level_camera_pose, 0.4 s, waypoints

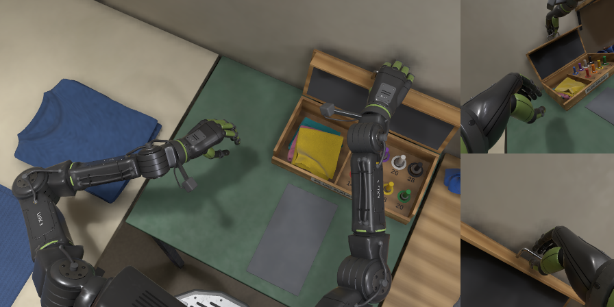R 316 1222 637, 29 78 55, 35 -62 70, 18, tips 15 30 124, 21 63 126, 4 64 125, -13 63 122, -27 66 109. L -59 1343 517, 50 86 12, -61 45 -66, 23, tips 15 -28 124, 21 -65 125, 4 -66 125, -12 -67 122, -27 -68 110. Base. Camera 2371, -4 94 35, 100 4 0
R579806409529578555535438570018t500500500i500500500m500500500r500500500l500500500 L485836379550586512439545434023t500500500i500500500m500500500r500500500l500500500 B500500500

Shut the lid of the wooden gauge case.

R579806409528578555535438570018
